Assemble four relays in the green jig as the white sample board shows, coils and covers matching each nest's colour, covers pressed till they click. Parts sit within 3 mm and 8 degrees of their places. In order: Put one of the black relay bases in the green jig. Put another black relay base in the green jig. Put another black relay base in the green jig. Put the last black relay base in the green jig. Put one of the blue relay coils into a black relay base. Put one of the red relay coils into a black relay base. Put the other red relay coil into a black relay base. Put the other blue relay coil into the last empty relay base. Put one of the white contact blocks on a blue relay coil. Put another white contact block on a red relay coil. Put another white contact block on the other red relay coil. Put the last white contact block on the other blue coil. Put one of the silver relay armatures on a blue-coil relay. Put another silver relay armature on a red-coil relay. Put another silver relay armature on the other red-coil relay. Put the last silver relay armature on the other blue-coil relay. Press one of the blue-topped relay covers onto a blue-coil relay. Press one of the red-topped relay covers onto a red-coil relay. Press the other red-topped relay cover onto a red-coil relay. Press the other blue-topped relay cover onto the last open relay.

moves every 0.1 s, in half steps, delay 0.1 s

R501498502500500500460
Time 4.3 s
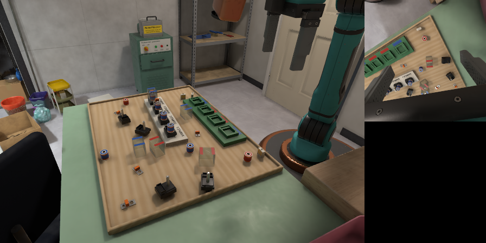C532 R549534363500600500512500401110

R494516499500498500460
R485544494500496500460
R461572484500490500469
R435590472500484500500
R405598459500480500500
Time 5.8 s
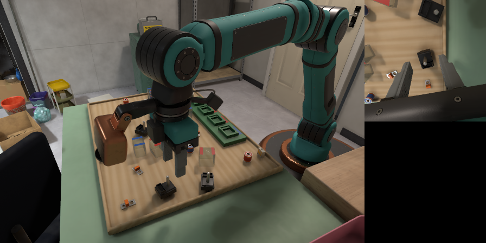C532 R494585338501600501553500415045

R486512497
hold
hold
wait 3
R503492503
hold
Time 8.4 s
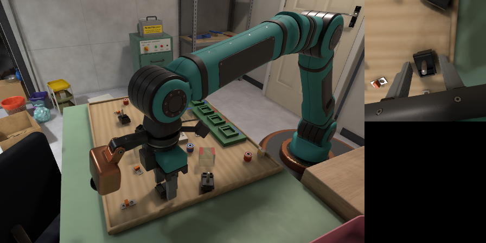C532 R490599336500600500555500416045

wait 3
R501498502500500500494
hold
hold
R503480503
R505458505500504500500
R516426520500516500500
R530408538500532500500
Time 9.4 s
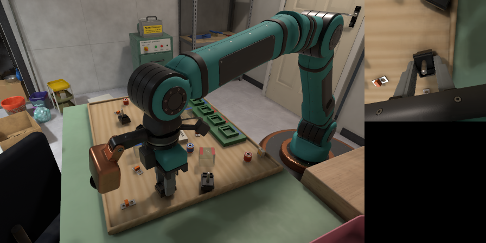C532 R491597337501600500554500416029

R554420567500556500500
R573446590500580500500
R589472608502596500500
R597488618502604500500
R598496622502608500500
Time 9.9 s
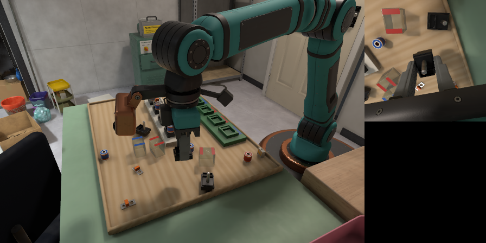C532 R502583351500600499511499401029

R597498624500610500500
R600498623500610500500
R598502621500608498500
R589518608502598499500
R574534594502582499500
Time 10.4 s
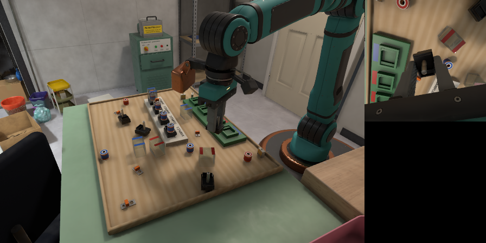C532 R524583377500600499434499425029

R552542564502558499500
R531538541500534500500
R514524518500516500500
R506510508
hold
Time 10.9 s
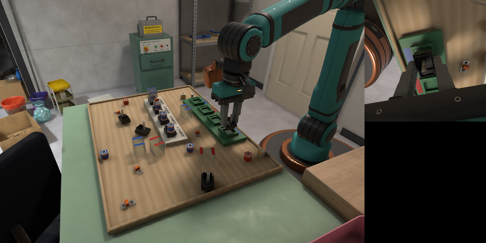C532 R534591391500600500409500459029

hold
R501496502
R501498502
R501504502
R501512502
R501516502
R501516502
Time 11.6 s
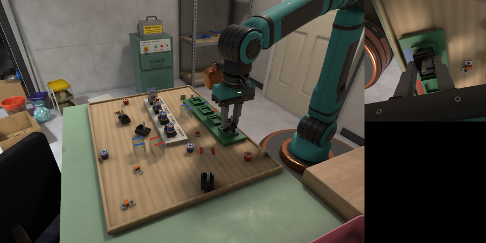C532 R535593391500600500409500459029

R501512502
R501508502
hold
R502500500
hold
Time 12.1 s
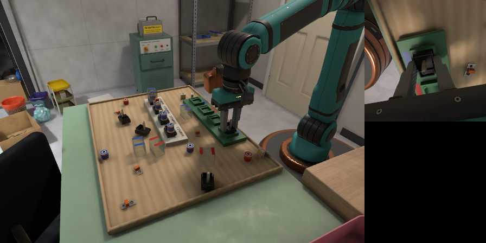C532 R534595391500600500409500459029

hold
R501500502500500500516
hold
hold
hold
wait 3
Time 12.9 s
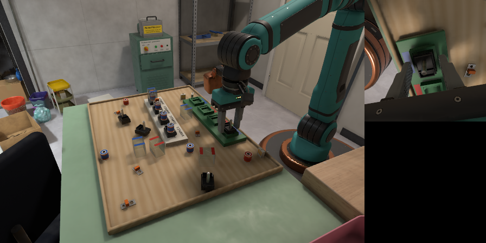C532 R534596391500600500409500459045

hold
R502478500
R502456500
R500430498500502500500
R498422491500504500500
R487438468500510500500
R476466439500516500500
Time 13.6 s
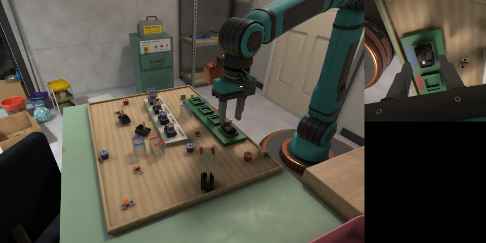C532 R534586390500600500408500460045

R460488402500526500500
R450496375500534500500
R444498359500540500500
R443500354498540500500
R445510361498538500500
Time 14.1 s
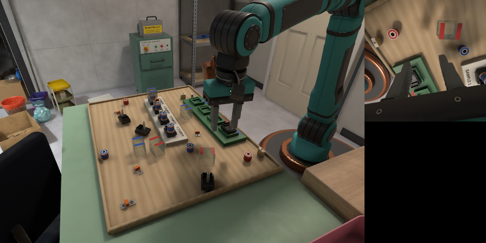C532 R525582369500600501402500479045

R450520375498534500500
R461528404498526500500
R474532436498518500500
R487520468498510501500
hold
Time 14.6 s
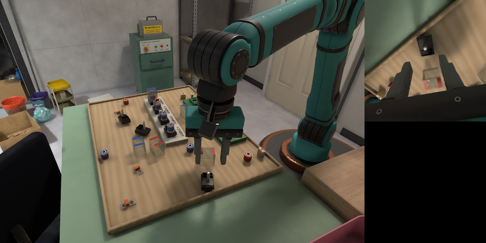C532 R515587344501600500400501503045

R500500498
R501498502500500500500
hold
hold
R502514500
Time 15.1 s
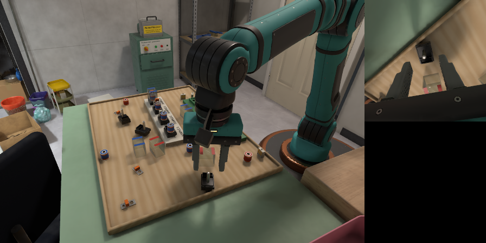C532 R514589342500600500400500505045

R502530500500502500500
R502546500
R501546502
R501536502
R503524503
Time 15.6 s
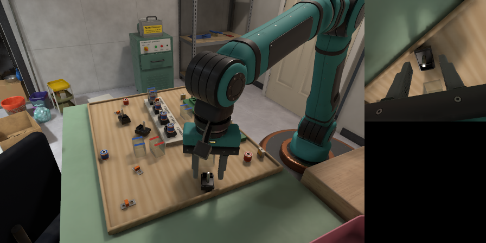C532 R514596342500600500400500506045

R501512502
hold
R501498502
hold
hold
R501496502500500500480
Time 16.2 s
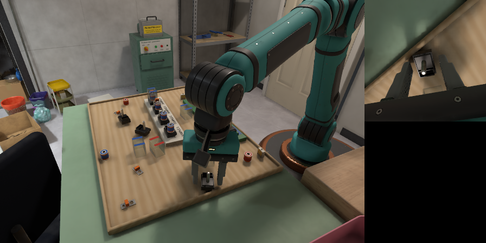C532 R514599342500600500400500506045

hold
hold
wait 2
R502496500500500502494
hold
hold
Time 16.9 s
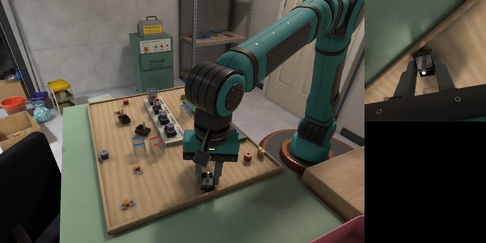C532 R514599342500600500400500506029

hold
R501478502
R503454505
R504424517498496500500
R508410537498492500500
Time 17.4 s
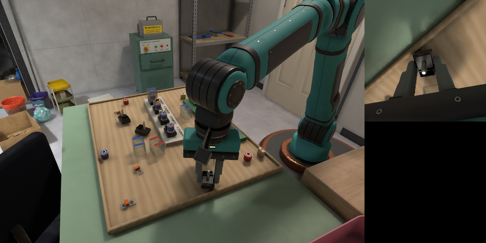C532 R514596342500600500400500506029

R516424572500486500500
R522450606500478500500
R527476634500472500500
R529490651500470500500
R532496658502468500500
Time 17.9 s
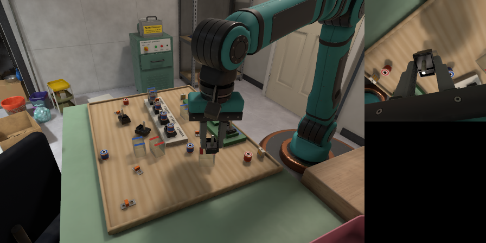C532 R518583358500600499400500494029

R533498660502468500500
R532498658502468500500
R531502654502468500500
R527516634502472500500
R521532608502478500500
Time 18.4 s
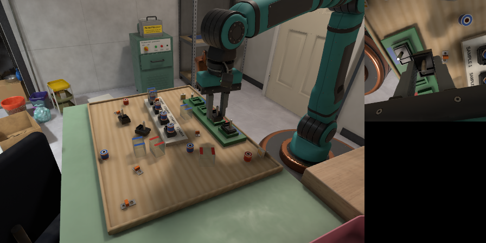C532 R524583393500600499405500469029

R514542569502486500500
R507540539
R504526515
hold
hold
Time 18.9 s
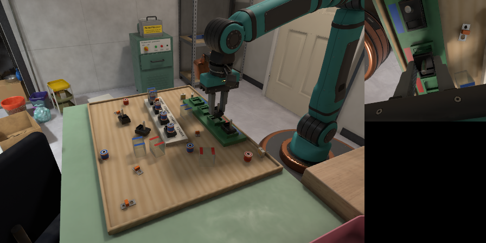C532 R527591408500600500409500459029

hold
R502506500
R502514500
R502518500
R502516500
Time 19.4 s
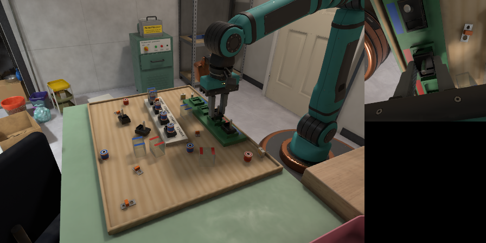C532 R527593408500600500409500460029

R501512502
R501508502
hold
hold
R502502500498500500516
hold
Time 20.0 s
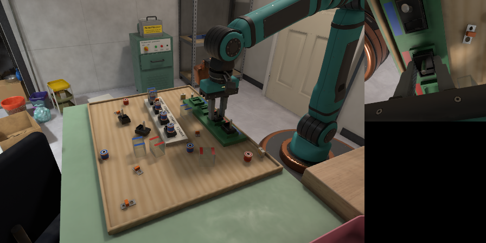C532 R527596408500600500409500460029

hold
hold
R501496502
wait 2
R501478502
R501456502
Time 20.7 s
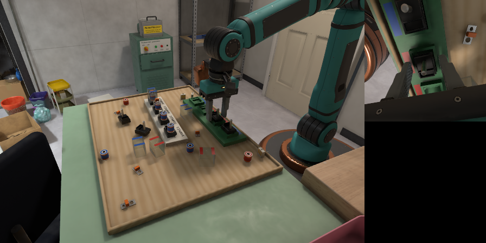C532 R527596408500600500409500460045

R501434502
R500428502500498500500
R486446497500494500500
R467470492500486500500
R430490483500474500500
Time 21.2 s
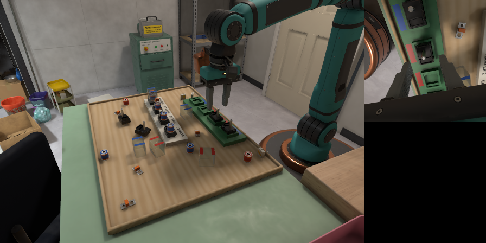C532 R526584407500600500409500458045

R397498477500462500500
R369498470500452500500
R356498465500446500500
R348498463500444502500
R346498463500444502500
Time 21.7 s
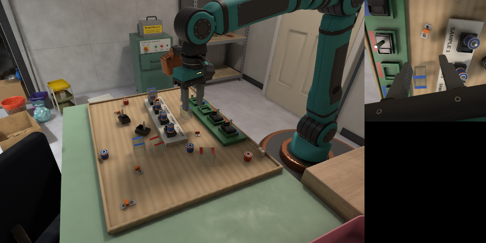C532 R504583402501600500425501434045

R354504467500446502500
R367512470500452502500
R400522478500462502500
R433526486498474501500
R466518494
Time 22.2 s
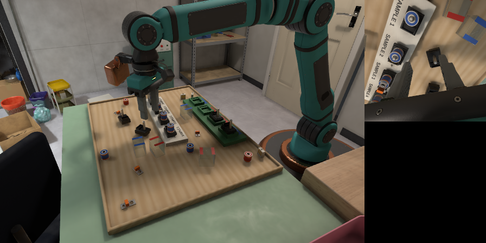C532 R473586394500600500455501410045

R486508499
hold
R501498502500500500500
hold
hold
R501514502500506500500
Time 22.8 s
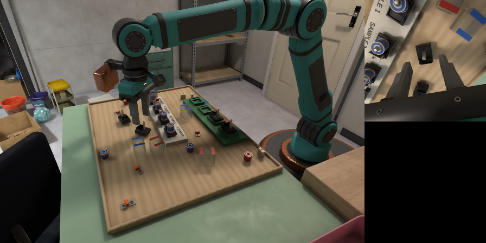C532 R469589393500600500461500408045

R501532504500512500500
R501546504
R501546502
R501536502
R502524500
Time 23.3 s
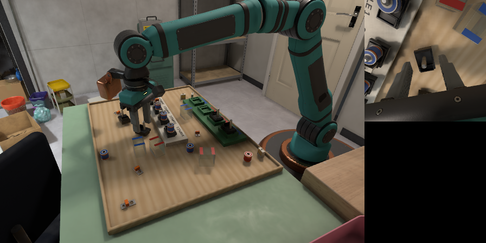C532 R469597394501600500456500410045

R501512502
hold
hold
hold
R501496502500500502480
hold
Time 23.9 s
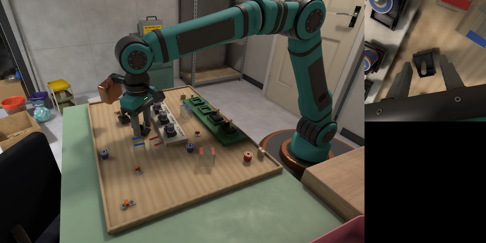C532 R469599394501600500456500410045

hold
hold
hold
R502496500500502500494
hold
hold
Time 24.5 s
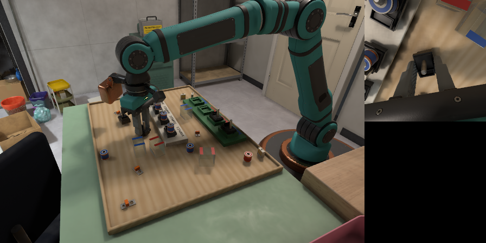C532 R469599394500600500456500410029

hold
R501476502
R505452505
R518418512500504500500
R536400523500512500500
R568410541500526500500
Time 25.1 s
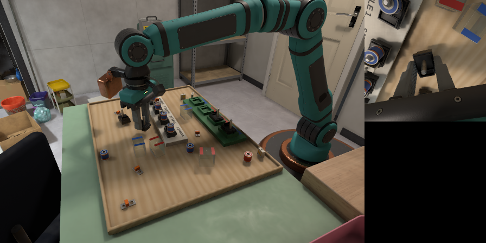C532 R469593394500600500455500411029

R599440559500538500500
R624470575500548500500
R636486582500552500500
R644498586500554498500
R642506584500554498500
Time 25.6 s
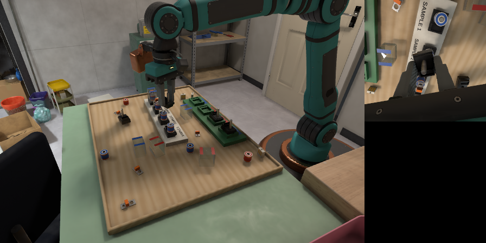C532 R490581407499600500431499427029

R631528579500550498500
R613548569500544498500
R583556549500530498500
R550548531502518499500
R523530514502508500500
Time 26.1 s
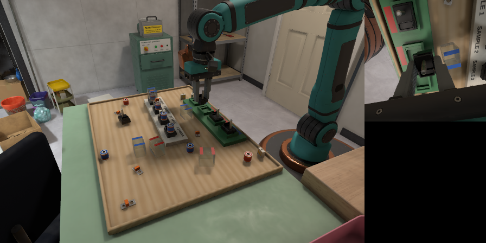C532 R517588422500600499410500456029

hold
hold
hold
R504506501
R504512501
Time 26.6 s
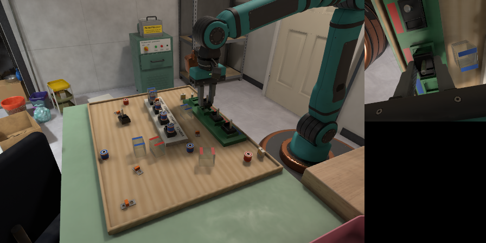C532 R520592424500600500409500459029

R504516501
R502514500
R502512500
R501508502
R501506502
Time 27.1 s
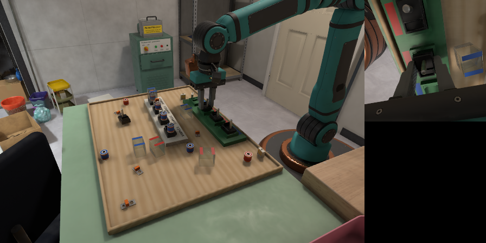C532 R520595424500600500409500459029

hold
hold
R501502502500500500516
hold
hold
hold
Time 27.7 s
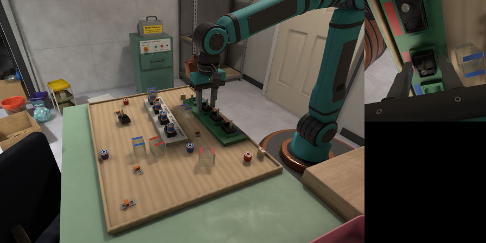C532 R520596424500600500409500459045

R502496500
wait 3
R502478500
R500454500
R492422498
R480404497500498500500
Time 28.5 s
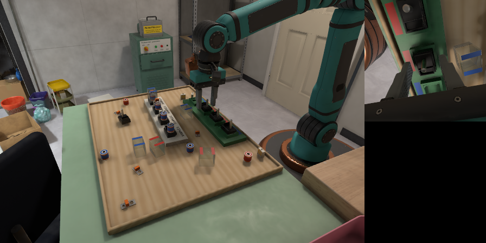C532 R520593424500600500409500459045

R449416492500496500500
R415442484500492500500
R379472475500488500500
R357490470500486500500
R345498469500486500500
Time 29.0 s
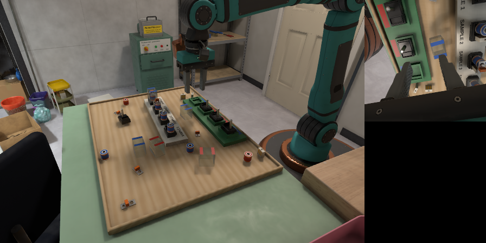C532 R506578421500600500411500455045

R343500468500486500500
R343502468500486500500
R344508466500486502500
R351528468500486502500
R365548471498486501500
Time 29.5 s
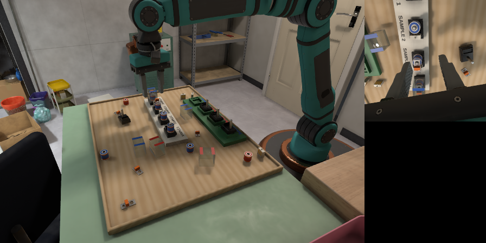C532 R472578414501600500416501446045

R396554479
R429548487500494502500
R464526495
R486510499500498502500
hold
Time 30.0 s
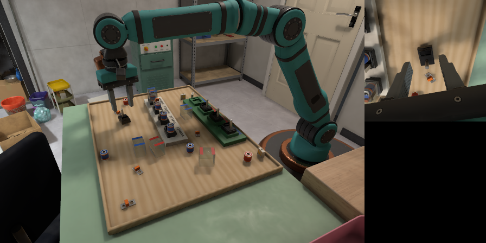C532 R451588409500600500420500440045

hold
R501498502
hold
hold
R502496509500506500500
R501500513500512500500
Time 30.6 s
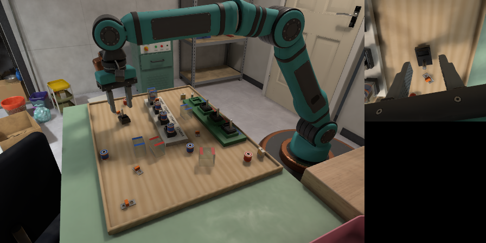C532 R450589409500600500420500440045

R501514513500512500500
R502532509
R503544505
R501546502
R502536500
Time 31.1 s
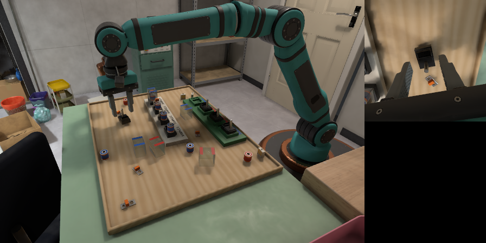C532 R450595411500600500417500445045

R502526500
R502512500
hold
hold
hold
R501496502500500500480
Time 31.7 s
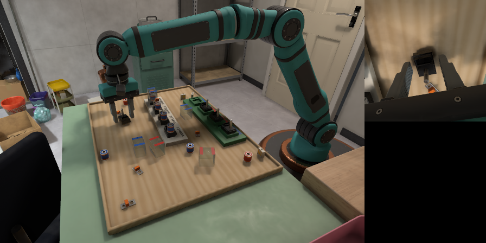C532 R450599411500600500417500445045

hold
hold
hold
hold
R502498500500500500494
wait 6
R503480503500498500500
R507458504500492500500
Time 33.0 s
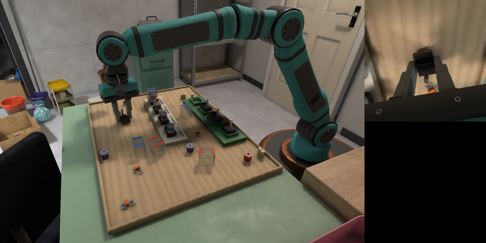C532 R450599410500600500417500445029

R520422511500474500500
R535400519500454500500
R555408528500430500500
R570436533498410500500
R579464538498396500500
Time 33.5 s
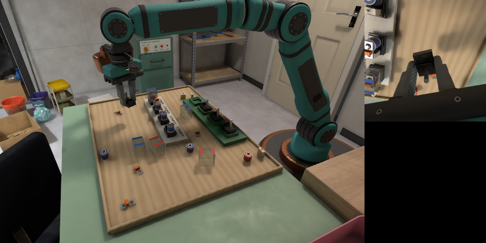C532 R457583414500600500438501422029

R581484540498390500500
R583494541500388500500
R583498541500388500500
R585496541500388502500
R585496541500388500500
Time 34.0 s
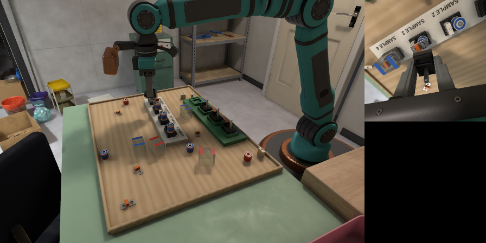C532 R474581422500600500517500401029

R585496541500388500500
R583498541500388500500
R583496541498390500500
R583496541500390500500
R583500541500388498500
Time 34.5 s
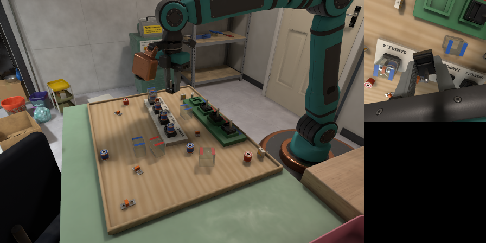C532 R492581431500600500586500448029

R581510540500388498500
R577532537500394498500
R570550533500406500500
R555554526500428500500
R537544517500452500500
